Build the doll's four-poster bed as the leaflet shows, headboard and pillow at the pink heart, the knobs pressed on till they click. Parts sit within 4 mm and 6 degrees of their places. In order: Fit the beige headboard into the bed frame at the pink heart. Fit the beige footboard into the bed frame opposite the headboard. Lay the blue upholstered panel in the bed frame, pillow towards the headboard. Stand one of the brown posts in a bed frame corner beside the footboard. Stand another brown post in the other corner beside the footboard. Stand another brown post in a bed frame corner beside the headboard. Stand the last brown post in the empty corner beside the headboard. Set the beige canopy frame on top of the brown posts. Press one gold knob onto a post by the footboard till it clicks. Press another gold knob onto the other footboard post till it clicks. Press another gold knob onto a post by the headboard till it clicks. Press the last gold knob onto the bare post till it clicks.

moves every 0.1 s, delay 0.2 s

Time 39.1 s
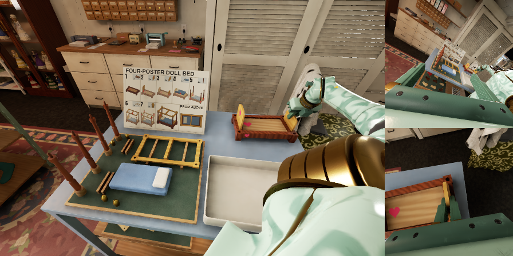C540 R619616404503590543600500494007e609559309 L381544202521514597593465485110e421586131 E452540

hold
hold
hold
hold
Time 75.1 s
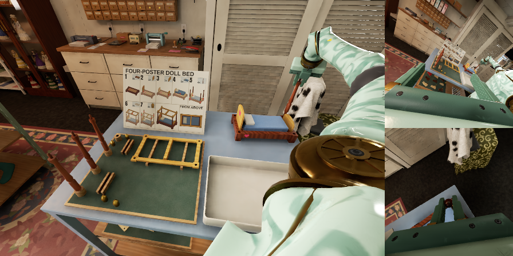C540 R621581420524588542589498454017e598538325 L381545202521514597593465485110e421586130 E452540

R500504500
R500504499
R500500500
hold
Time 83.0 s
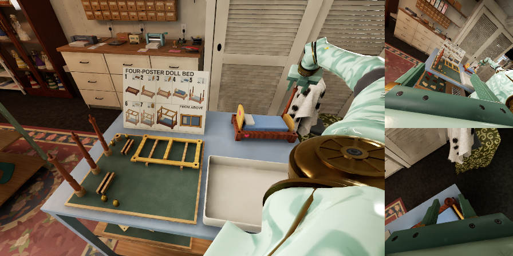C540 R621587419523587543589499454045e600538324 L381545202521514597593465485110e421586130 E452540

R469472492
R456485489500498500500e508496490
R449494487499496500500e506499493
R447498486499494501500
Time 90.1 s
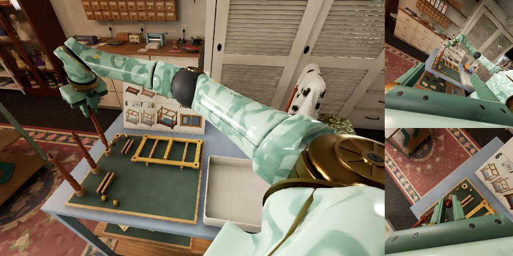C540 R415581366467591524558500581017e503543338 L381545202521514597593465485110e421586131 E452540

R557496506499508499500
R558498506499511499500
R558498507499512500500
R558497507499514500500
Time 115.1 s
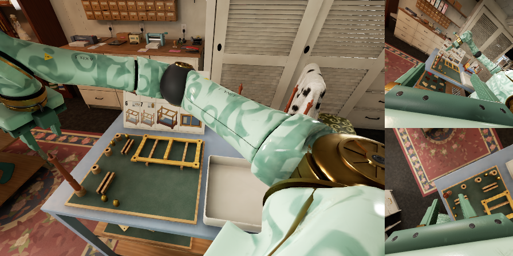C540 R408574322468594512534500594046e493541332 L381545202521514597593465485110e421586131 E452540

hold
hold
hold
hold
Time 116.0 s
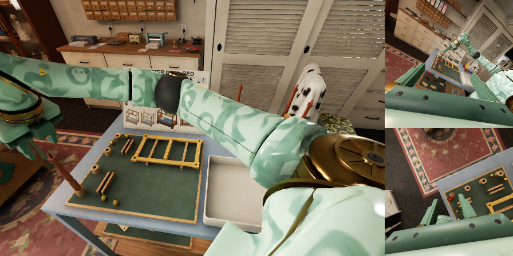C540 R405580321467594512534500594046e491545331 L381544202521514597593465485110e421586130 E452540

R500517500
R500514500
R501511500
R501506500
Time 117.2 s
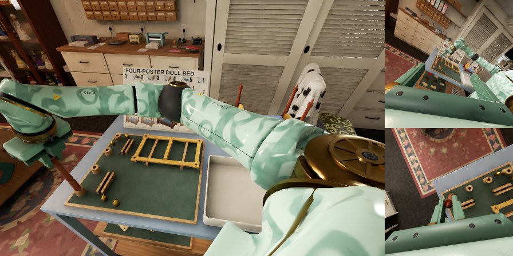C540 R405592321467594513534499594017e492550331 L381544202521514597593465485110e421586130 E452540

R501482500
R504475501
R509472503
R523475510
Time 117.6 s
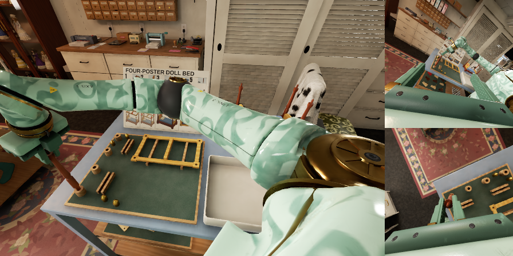C540 R405587321467594513534499594017e492547331 L381544202521514597593465485110e421586130 E452540

R538479517500502500500
R548486522499505500500
R552490524499508500500
R552493524500511499500
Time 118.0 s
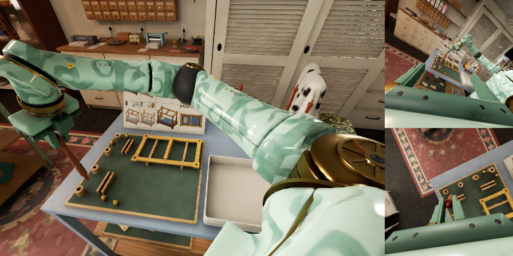C540 R417577326467593514536499593017e500542337 L381544202521514597593465485110e421586130 E452540

R552494524500514499500
R552494524500515499500
R552494524499515499500
R552494524499516499500e546501507
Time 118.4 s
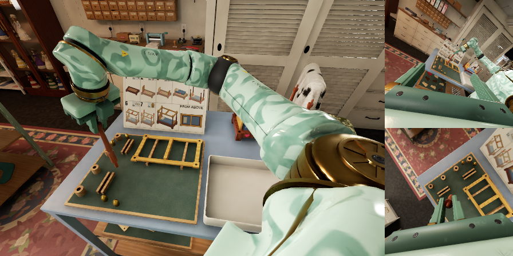C540 R439574336469593519552500585017e521540346 L381544202521514597593465485110e421586130 E452540

R552493525500516499500
R553494525500516499500
R553494524500516499500
R553493524500516499500
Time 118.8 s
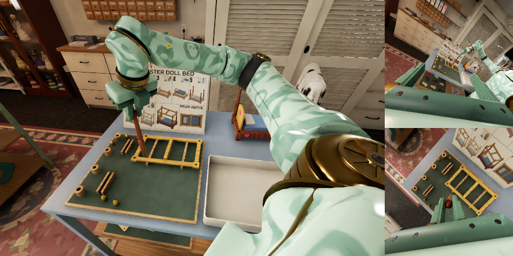C540 R462571347475593525570500571017e540540349 L381544202521514597593465485110e421586130 E452540

R553493524500516500500
R553494524500516500500
R553494524500516499500
R553493525500516499500
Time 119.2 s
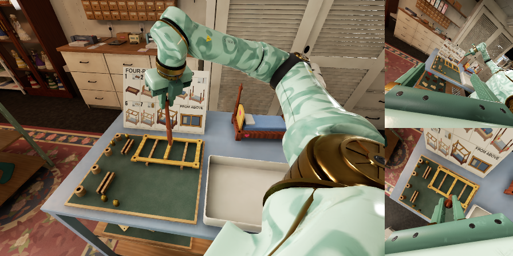C540 R484568357481593530585500553017e561539347 L381544202521514597593465485110e421586130 E452540

R553493524500516500500
R554493524500516500500
R553493524500516499500
R553494524500516499500
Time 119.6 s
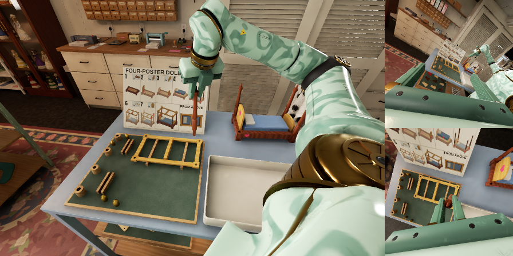C540 R507566367488593534595500532017e579539340 L381544202521514597593465485110e421586130 E452540

R553494524500516499500
R553495524500516500500
R553499524500515500500
R552506523500513499500
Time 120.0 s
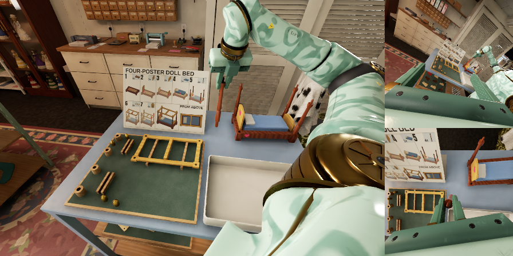C540 R530563378497594535600500509017e591539332 L381544202521514597593465485110e421586130 E452540

R549514522500511499500
R539526518501508500500e516507484
R528534513501504500500
R515531507
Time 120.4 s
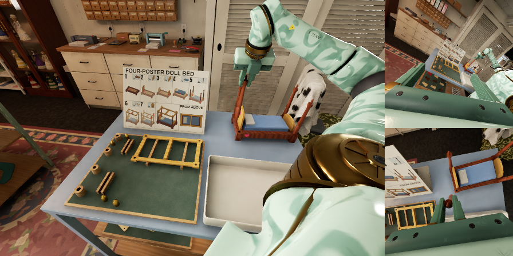C540 R551567387503594535600500491017e600540324 L381544202521514597593465485110e421586130 E452540

R506524502
R501512500
hold
R500500500
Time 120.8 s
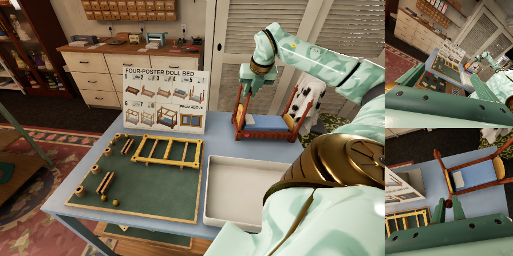C540 R557579390504594535599500489017e604542320 L381544202521514597593465485110e421586130 E452540

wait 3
R501501500
R502502500
R502503500500501500500
R501504500
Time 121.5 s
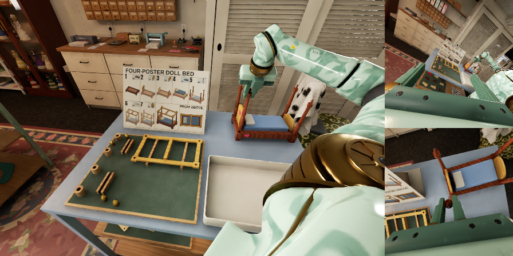C540 R557580390504594535599500489017e604542320 L381544202521514597593465485110e421586130 E452540

R500505499
R500504499
R501504500
R501504500
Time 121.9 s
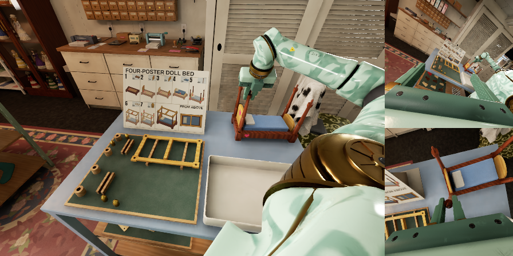C540 R557582390504594535599500488017e604542319 L381544202521514597593465485110e421586130 E452540

R500505500
R500505500
R500504500
R500504499
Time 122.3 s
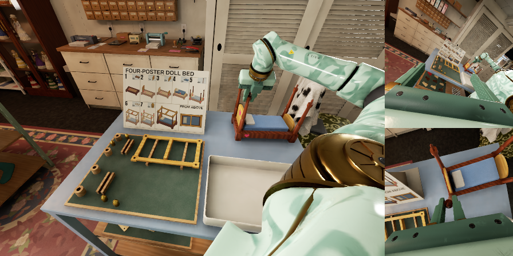C540 R557584390504594535599500488017e604543319 L381544202521514597593465485110e421586130 E452540

R500504499
R500504500
R500504500
R500504500
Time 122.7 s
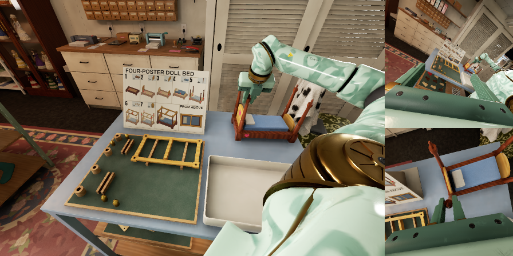C540 R557586390504593535599500488017e605543319 L381544202521514597593465485110e421586130 E452540

R500504500
R500504500
R500505499
R500505499
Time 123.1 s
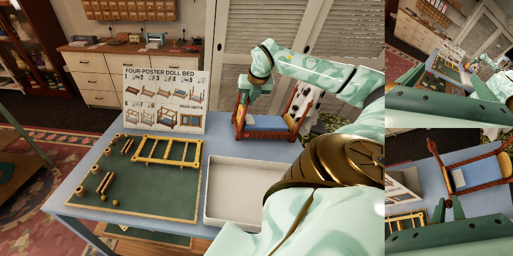C540 R557588390504594535599500488017e605543319 L381544202521514597593465485110e421586130 E452540

R500504500
R500503500
R500502500
hold
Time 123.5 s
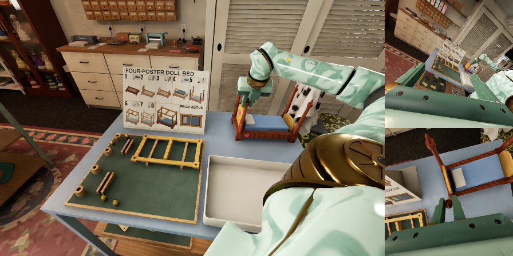C540 R557590390504594535599500488017e605543318 L381544202521514597593465485110e421586130 E452540

hold
R501502500500500500525
hold
hold
hold
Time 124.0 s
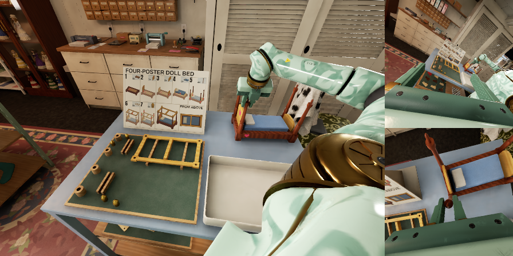C540 R557590390504593535599500488034e605543318 L381544202521514597593465485110e421586130 E452540

R500497499
R500490500
R500480500
R498467499e496499505
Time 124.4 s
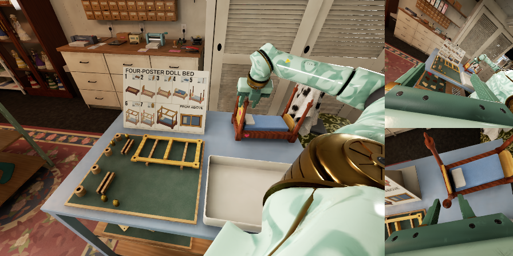C540 R557590390504593535599500488042e605543318 L381544202521514597593465485110e421586130 E452540

R494459497
R478471493
R461490489
R453508487
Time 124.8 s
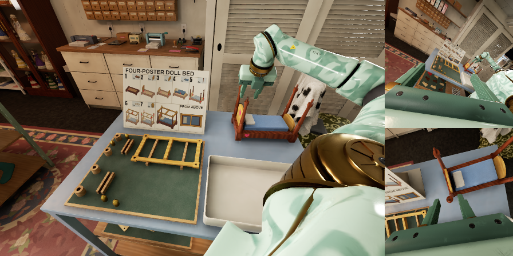C540 R556577389504593536599500488042e604542320 L381544202521514597593465485110e421586130 E452540

R453521487499500500500
R454526487
R455528486
R455527487
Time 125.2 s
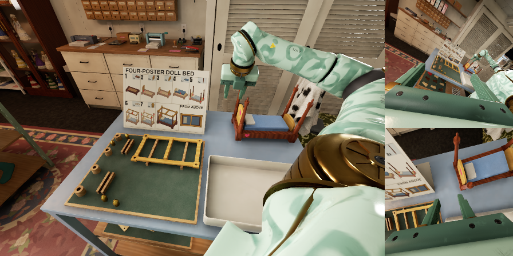C540 R538579384505593535599500488042e596541328 L381544202521514597593465485110e421586130 E452540

R455527487500501501500
R455528487e466502521
R455528486e464504519
R455526487e460506518
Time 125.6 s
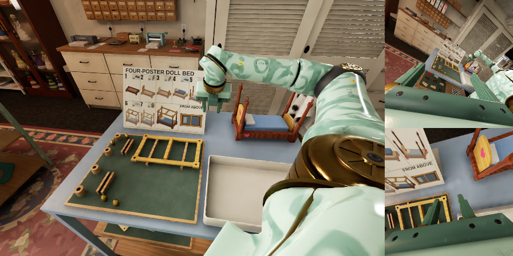C540 R518591379505594535599500487042e584542337 L381544202521514597593465485110e421586130 E452540

R455528487499500500500e458509516
R454527487e457512513
R456528486
R460529488500500501500
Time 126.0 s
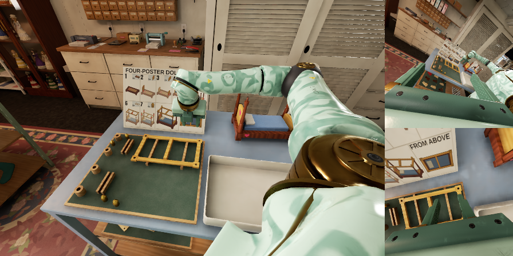C540 R498604373505594535599499486042e566545345 L381544202521514597593465485110e421586130 E452540

R465528490
R476524493500500501500
R489518496
R497510499
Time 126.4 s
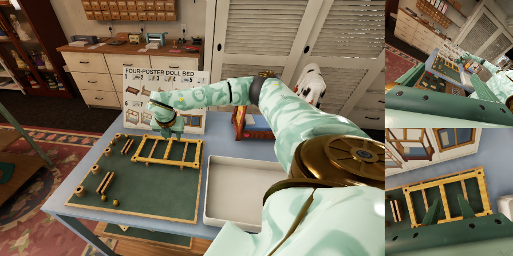C540 R482615369505594534599499486042e548552349 L381545202521514597593465485110e421586130 E452540

hold
hold
R500499500
hold
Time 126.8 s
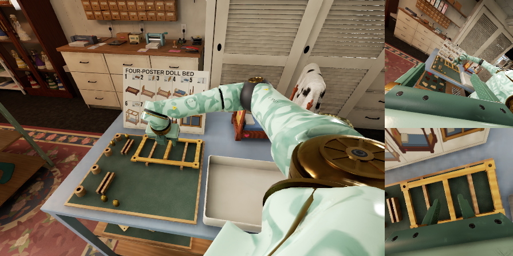C540 R477622367505594534599500486042e545555348 L381545202521514597593465485110e421586130 E452540

hold
R500507500
R499514501
R500518501
R500517500
R500515499
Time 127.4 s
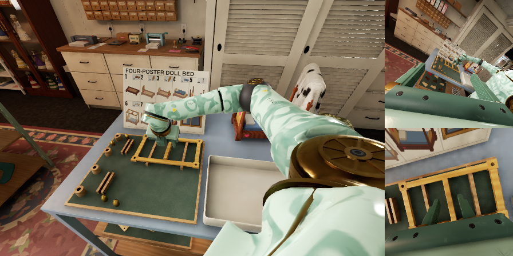C540 R477625367505594534599500486042e545556348 L381545202521514597593465485110e421586130 E452540

R500511500
R501506500
hold
hold
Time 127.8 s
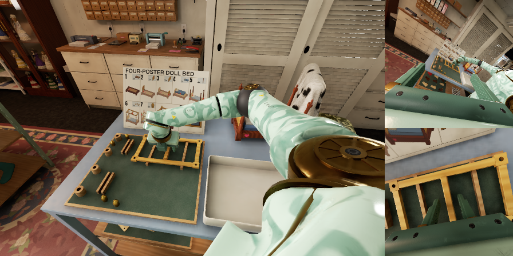C540 R477632367505594534599500486042e544560347 L381545202521514597593465485110e421586130 E452540

R500500499500500500460
R500500500500500500460
R500500500500500500478
hold
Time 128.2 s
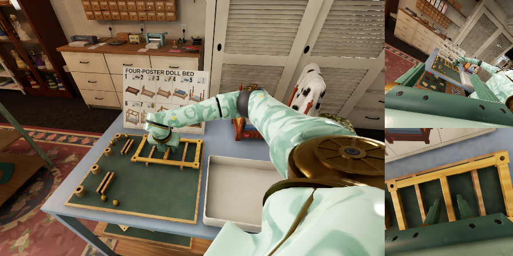C540 R477632367505594534599500486022e544560347 L381545202521514597593465485110e421586130 E452540

R500498500
R500490500
R501480500
R504468499
R508458498500500499500
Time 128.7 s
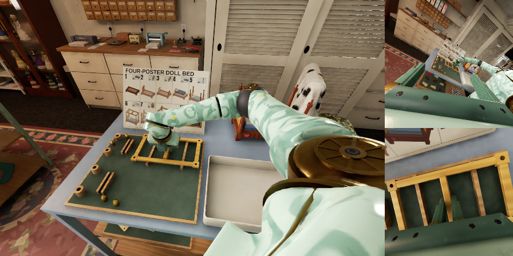C540 R477631367505594534599500486013e544559347 L381545202521514597593465485110e421586130 E452540

R515452496
R522452495
R529457494500499500500
R535461492
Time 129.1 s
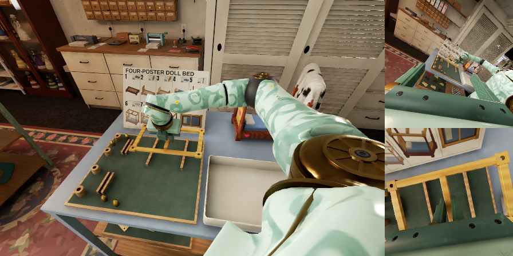C540 R480614367505594535599500486013e549551349 L381545202521514597593465485110e421586130 E452540

R541467491
R545471491500500499500
R548477490500499499500
R550481490
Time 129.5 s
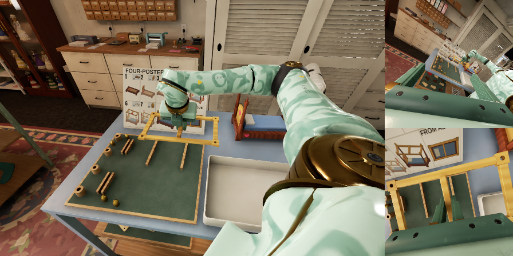C540 R495597363504594535599501488013e565543346 L381545202521514597593465485110e421586130 E452540

R551483492
R551484494499499499500
R552484498
R552483503e541505463
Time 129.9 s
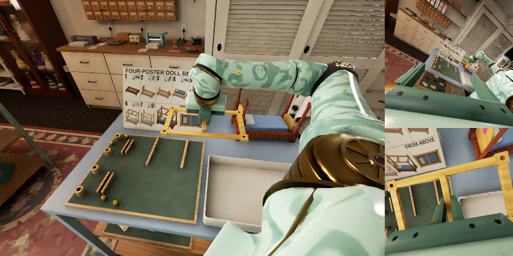C540 R515588359503594535599501489013e585541337 L381545202521514597593465485110e421586130 E452540

R551483508500500499500e535508463
R550483512500499499500
R548483518
R546482523
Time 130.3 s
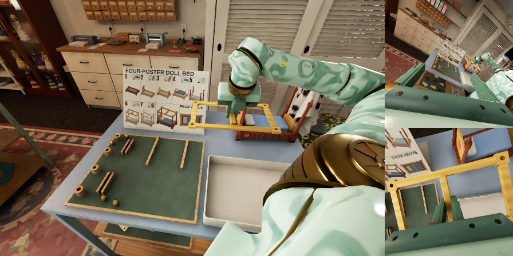C540 R537580360503594534600500490013e603543321 L381544202521514597593465485110e421586130 E452540

R543482528501499500500
R541483532e505499491
R538484535e500499500
R536484538501500499500e496496507
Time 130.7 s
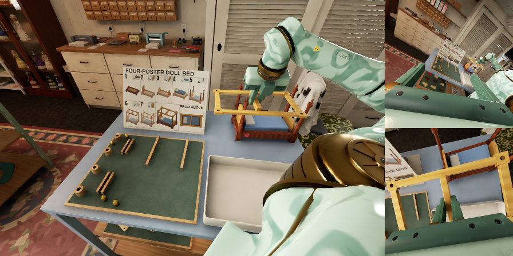C540 R557573369503594534600500492013e610543310 L381544202521514597593465485110e421586130 E452540

R535486539501499499500
R534489539
R535496540
R534506539
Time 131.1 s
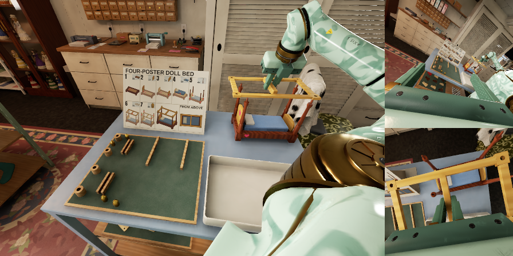C540 R572567385502594534600500494013e609542311 L381545202521514597593465485110e421586130 E452540

R527520532e493505510
R519530522501500499500e496508506
R511528512e499507502
R504520505
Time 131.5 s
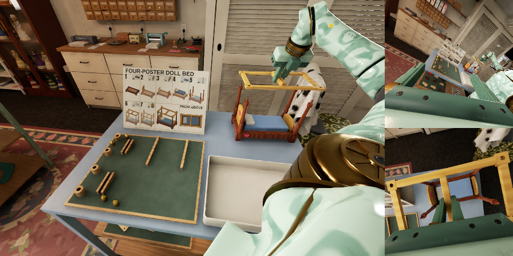C540 R586570401502594534600500494013e606541317 L381545202521514597593465485110e421586130 E452540

R501510501
hold
hold
R500500500
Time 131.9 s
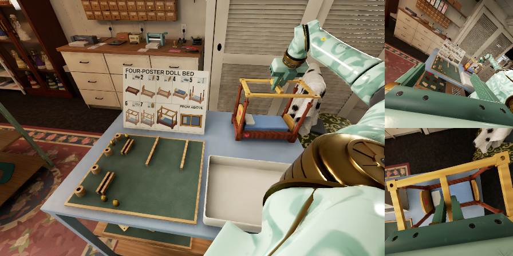C540 R589579404503594535600499494013e606543317 L381544202521514597593465485110e421586130 E452540

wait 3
R500500500500499501500
R499502501
R499503502
R499504501
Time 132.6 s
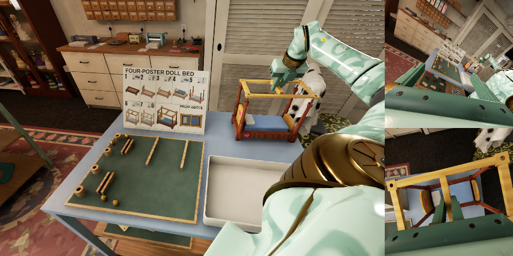C540 R589579404502594535600500494013e606543317 L381544202521514597593465485110e421586130 E452540

R500505500
R501505500
R501504500
R500504499
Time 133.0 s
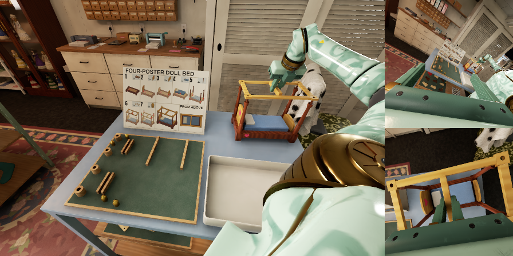C540 R588581405502594535600500495013e606543317 L381544202521514597593465485110e421586130 E452540

R500504499
R500505500
R500505500
R500504500
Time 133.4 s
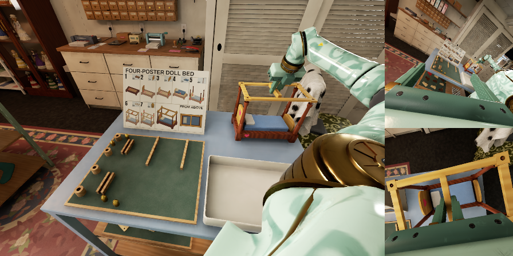C540 R589583405502594535600500495013e606543317 L381544202521514597593465485110e421586130 E452540

R500504500
R500504500
hold
R500501500
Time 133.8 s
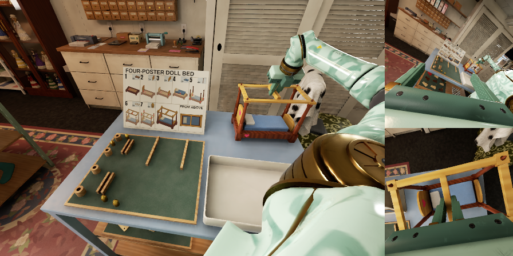C540 R589585405502594535600500495013e606544317 L381544202521514597593465485110e421586130 E452540

hold
hold
R500500500500500500500
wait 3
R501500500500500500527
hold
R500500500
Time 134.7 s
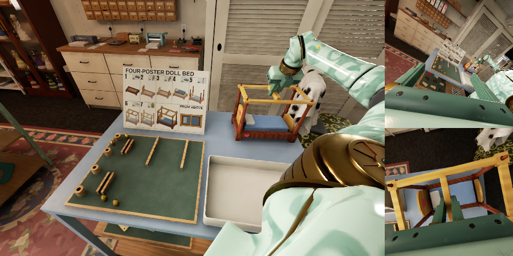C540 R588586405502594534600500495013e606544317 L381544202521514597593465485110e421586130 E452540

hold
R500496500
R500488499501500500500
R499477499
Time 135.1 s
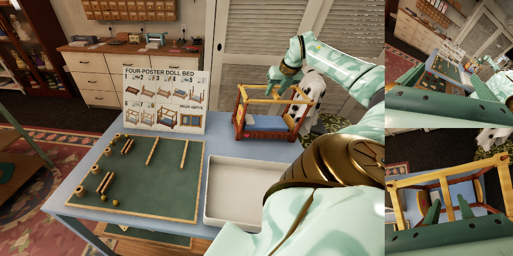C540 R589586405502594534600500495040e606544317 L381544202521514597593465485110e421586130 E452540

R497463497
R490457493500499500500
R476464484500498500500
R463477477500496500500e501499499
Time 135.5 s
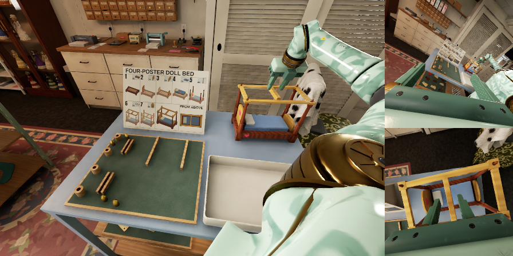C540 R588576404501594535600500495040e605542317 L381544202521514597593465485110e421586130 E452540

R456492472500494500500e503503496
R453505471500491500500e503504496
R453513470500488500500e503506496
R453517470500487501500
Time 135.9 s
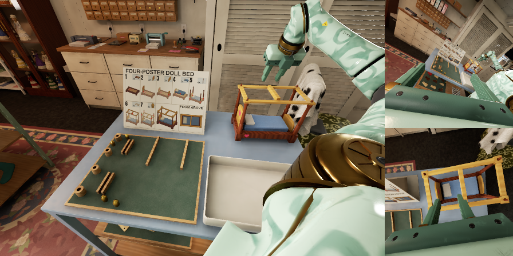C540 R574566396500593536600500500040e606541317 L381545202521514597593465485110e421586130 E452540

R453518471500487501500
R453519471501486501500
R453519470501486501500
R453518470500486501500e495505508
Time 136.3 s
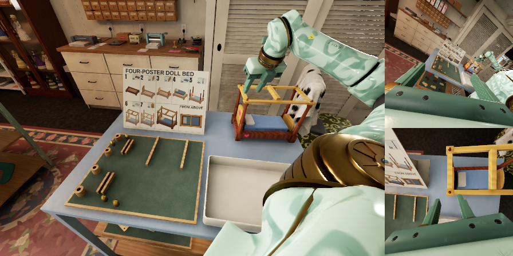C540 R554572383494593536598500518040e607543316 L381545202521514597593465485110e421586130 E452540

R453518470500486501500
R453519470500487501500
R453519470500487501500
R453518470501486501500
